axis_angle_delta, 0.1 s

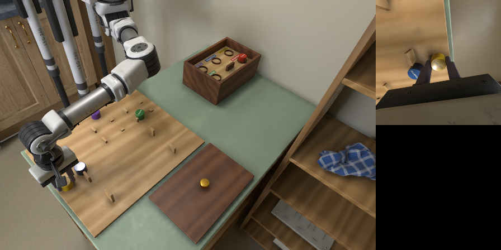R 562 -520 35, 0 0 -100, -3 -100 0, 35. Base. Camera 1053 -613 770, -37 54 -76, 78 62 7

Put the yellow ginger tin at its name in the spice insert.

position: 0.0 0.0 0.6; gripper: 3.2
